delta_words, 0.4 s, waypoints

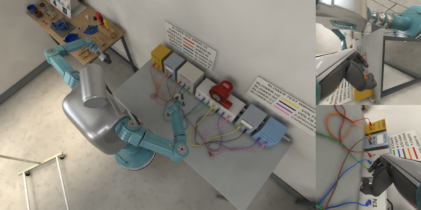R 57 1272 607, 52 83 20, -20 -11 97, 13, tips 17 27 106, 17 67 107, 7 43 74. L -519 1218 986, 59 77 23, -37 0 93, 13, tips 17 -27 107, 17 -67 108, 6 -44 74. Base. Camera 1358, -10 91 41, 99 11 0

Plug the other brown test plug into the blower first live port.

R right 45 down 1 near 103 tipnear 2 cw 25 tipright 2 open 1t500500500i500500500m500500500 L right 0 tipaway 0 open 1t500500500i500500500m500500500 B500500500
